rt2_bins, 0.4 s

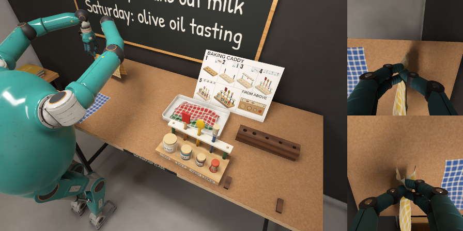R 605 34 166, 4 0 -100, -100 -4 -4, 0, tips 0 -6 141, 12 6 144, -12 3 145. L 605 227 168, 4 1 -100, 100 3 4, 0, tips 0 -1 143, 12 -11 145, -12 -12 145. Base. Camera -196 -829 828, 61 35 -71, 50 -87 0

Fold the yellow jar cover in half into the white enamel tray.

0 128 128 133 128 128 128 255 128 128 128 128 128 128 128 128 128 128 128 132 128 127 128 255 128 128 128 128 128 128 128 128 128 128 128 128
